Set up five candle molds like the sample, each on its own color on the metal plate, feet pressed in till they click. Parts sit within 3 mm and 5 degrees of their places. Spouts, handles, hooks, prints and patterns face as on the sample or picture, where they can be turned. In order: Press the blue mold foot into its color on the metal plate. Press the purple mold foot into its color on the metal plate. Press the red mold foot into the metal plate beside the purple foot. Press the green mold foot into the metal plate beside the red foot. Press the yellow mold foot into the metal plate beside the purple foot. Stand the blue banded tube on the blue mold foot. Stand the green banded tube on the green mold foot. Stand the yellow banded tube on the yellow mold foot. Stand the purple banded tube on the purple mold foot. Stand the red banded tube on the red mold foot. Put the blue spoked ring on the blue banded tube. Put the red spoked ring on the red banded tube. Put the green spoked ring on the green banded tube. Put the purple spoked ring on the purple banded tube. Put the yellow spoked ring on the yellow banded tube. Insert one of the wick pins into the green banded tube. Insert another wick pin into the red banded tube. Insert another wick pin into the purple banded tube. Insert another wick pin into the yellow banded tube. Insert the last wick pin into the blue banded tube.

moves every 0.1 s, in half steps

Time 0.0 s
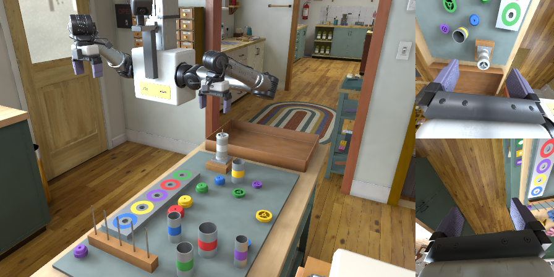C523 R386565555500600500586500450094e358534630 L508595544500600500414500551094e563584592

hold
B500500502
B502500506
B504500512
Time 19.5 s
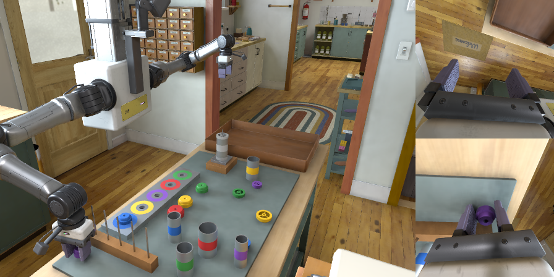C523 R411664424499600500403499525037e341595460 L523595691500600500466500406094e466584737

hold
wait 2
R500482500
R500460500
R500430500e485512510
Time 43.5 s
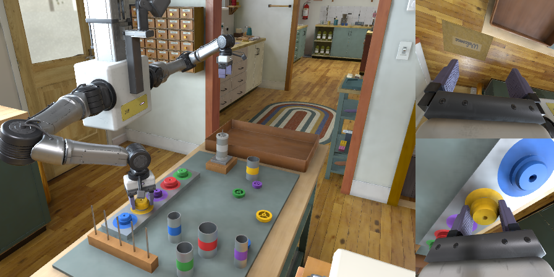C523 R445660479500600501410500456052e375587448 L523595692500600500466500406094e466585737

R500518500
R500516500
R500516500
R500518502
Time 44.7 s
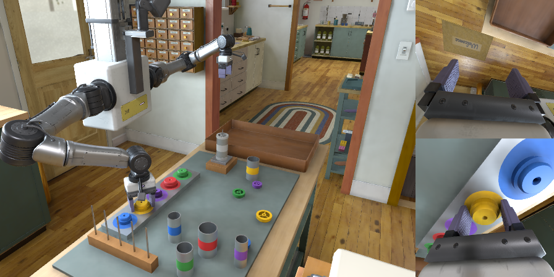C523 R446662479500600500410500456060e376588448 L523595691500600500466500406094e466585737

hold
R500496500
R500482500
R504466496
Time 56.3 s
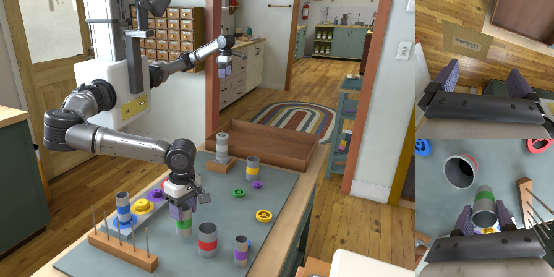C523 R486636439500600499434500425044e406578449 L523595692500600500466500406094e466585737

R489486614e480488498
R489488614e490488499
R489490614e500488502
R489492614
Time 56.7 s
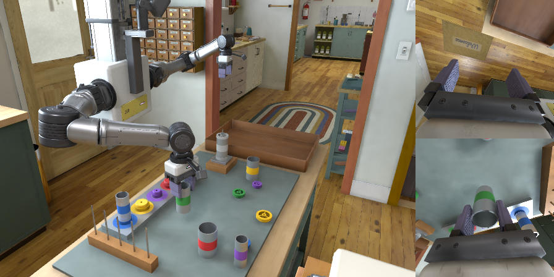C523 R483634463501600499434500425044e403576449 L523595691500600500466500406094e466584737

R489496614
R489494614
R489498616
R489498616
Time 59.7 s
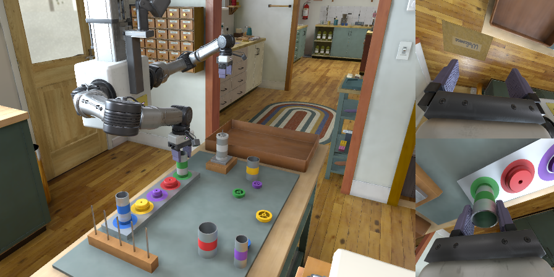C523 R476644535500600500434500425044e441575465 L523595691500600500466500406094e466585737

hold
R500506500
R500500500500500500515
R500498500
hold
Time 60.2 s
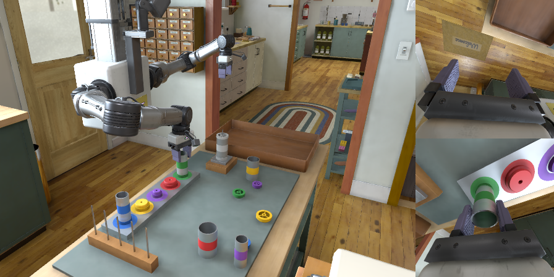C523 R476644535500600500434500425045e441575465 L523595692500600500466500406094e466585737

hold
hold
hold
R500498500
R500482500
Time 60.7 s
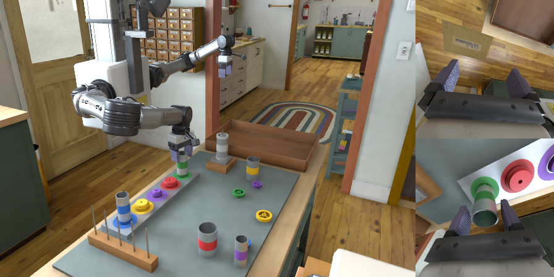C523 R476643535500600500434500425059e441575465 L523595692500600500466500406094e466585737

R504462500
R516440498500498500500e495460506
R537430496500496500503
R569450496500492500500
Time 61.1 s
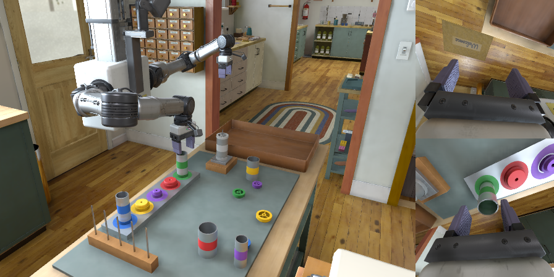C523 R479632535500600500435500424059e440568466 L523595691500600500466500406094e466585737

R597480497500490500508
R609502496500490500500
R611510496500490500500
R611516494500488500500e553514544
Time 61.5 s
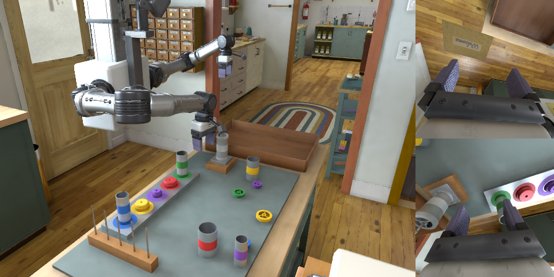C523 R501630534500600500441500419067e449569473 L523595692500600500466500406094e466585737

R611520494500488498500
R609526494500488498500
R603532495500490498500
R587534496498492498500
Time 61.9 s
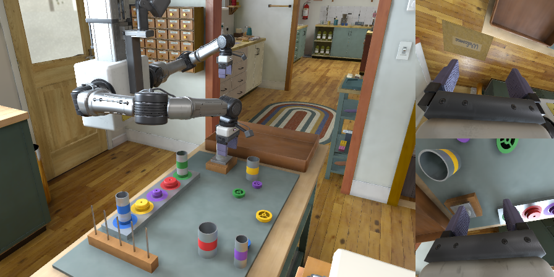C523 R521634533500600501447500415067e460574483 L523595691500600500466500406094e466585737

R565534497498494498500
R536528498
R514524500500498500500
R502514498
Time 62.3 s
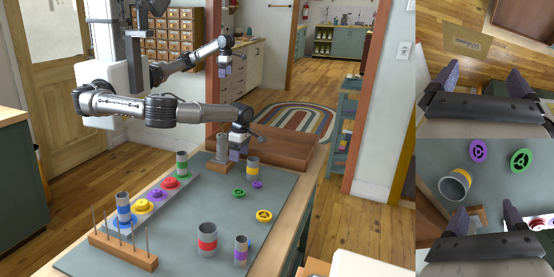C523 R532641533500600500450500413067e465579489 L523595692500600500466500406094e466585737

R500508500
hold
hold
hold
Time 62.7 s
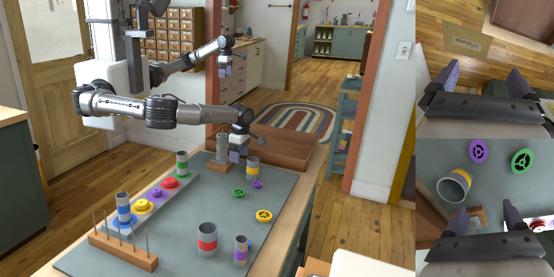C523 R532642533500600500450500413067e465579489 L523595692500600500466500406094e466585737

R512494503
R527490511
R552486522
R567492528
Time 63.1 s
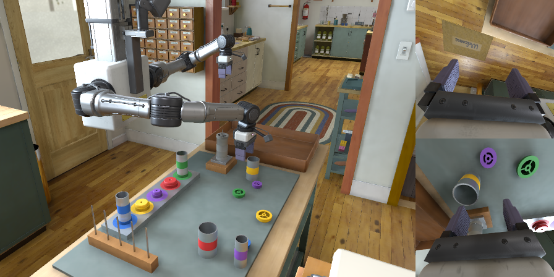C523 R540640536500600500450500413067e469580494 L523595691500600500466500406094e466585737

R561520527
R544550519
R521556508
R508542503500500498477
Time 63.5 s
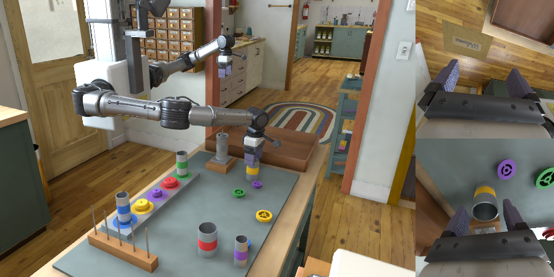C523 R548648540500600500450500413067e475586506 L523595692500600500466500406094e466585737

R502526500
R500518498
hold
hold
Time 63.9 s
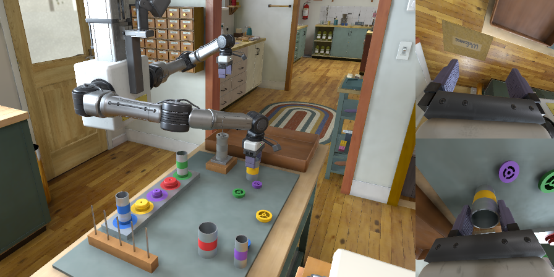C523 R548651540500600501450501413049e475589507 L523595692500600500466500406094e466585737

R500500500
hold
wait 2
R500482500
R494466497498500500500
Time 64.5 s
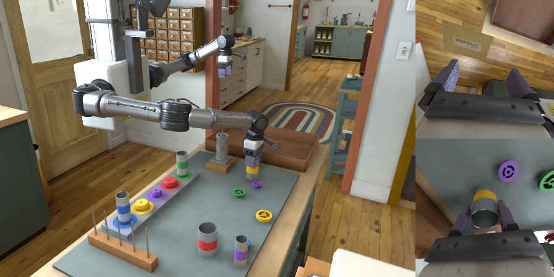C523 R548650540500600501450501413049e475588506 L523595692500600500466500406094e466585737

R468454480
R436454463
R415460448
R409470446
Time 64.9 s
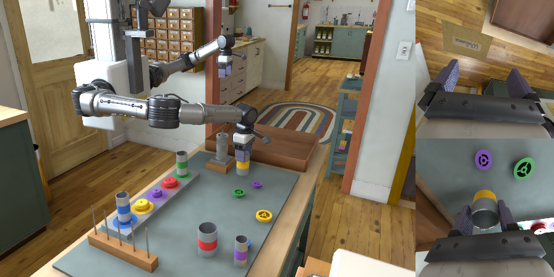C523 R534641531501600499450500413049e467580492 L523595691500600500466500406094e466585737

R407478445e431466412
R405480447
R405482445
R403484445
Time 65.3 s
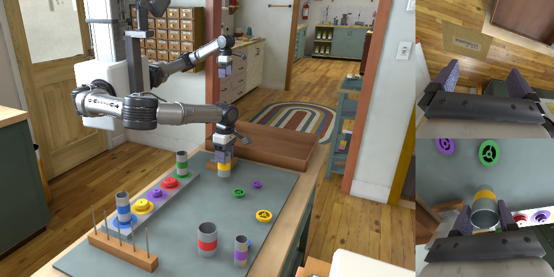C523 R515637520501600500450500413049e452574474 L523595691500600500466500406094e466585737

R403486445
R403486445
R405490445
R405490445
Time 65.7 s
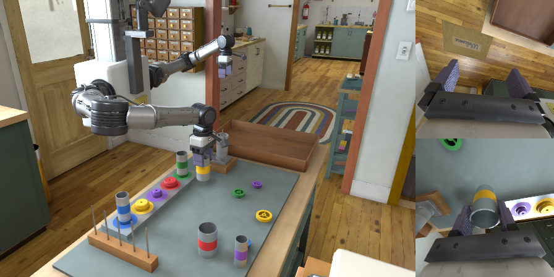C523 R495634509501600500450500413049e434573461 L523595692500600500466500406094e466585737

R403490445
R403492445e394500458
R405494445
R405496445
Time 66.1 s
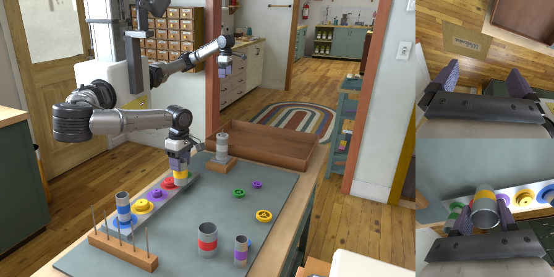C523 R478633498501600500450500413049e412573451 L523595692500600500466500406094e466585737

R403498445
R403502445
R406504443
R409508448
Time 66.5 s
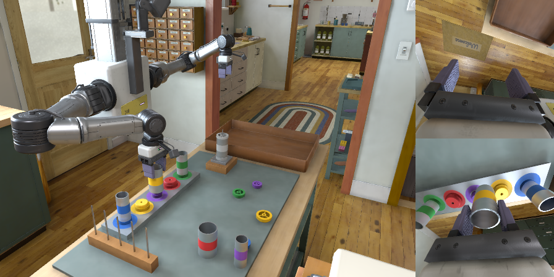C523 R455633485501600500450500413049e386579447 L523595692500600500466500406094e466585737

R426516458
R447522470
R472522483
R491518493
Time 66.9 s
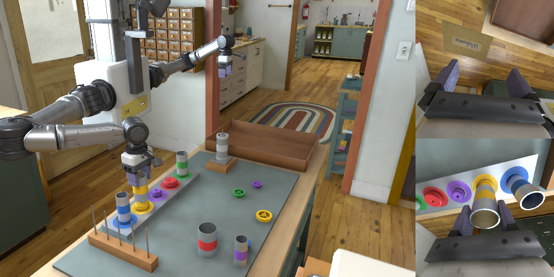C523 R446637479500600500451500413049e370585449 L523595692500600500466500406094e466585737

R500512498
hold
R500500500
R500500500
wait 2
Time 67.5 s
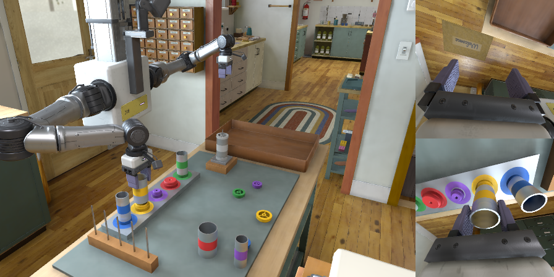C523 R446639479500600500450500413049e370585449 L523595692500600500466500406094e466585737

R500506500
R500512500
R500514500
R500516500
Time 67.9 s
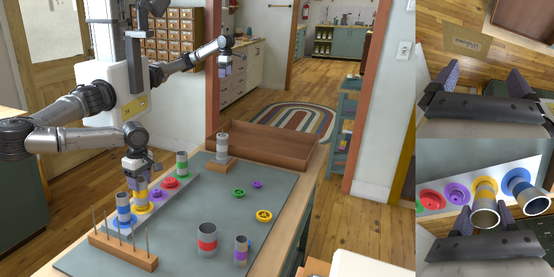C523 R446641479500600500450500413049e370585449 L523595692500600500466500406094e466585737

R500518500
R500518502
R500518500
R500518502
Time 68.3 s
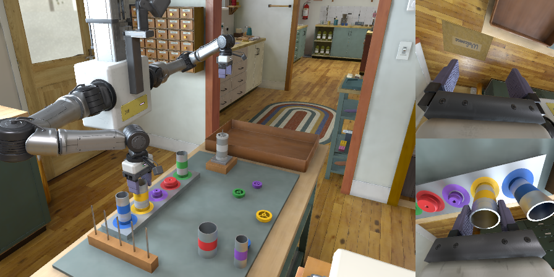C523 R446644479500600500450500413049e371586449 L523595691500600500466500406094e466585737

hold
R498516502
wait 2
R500506502
R500500500500500502516
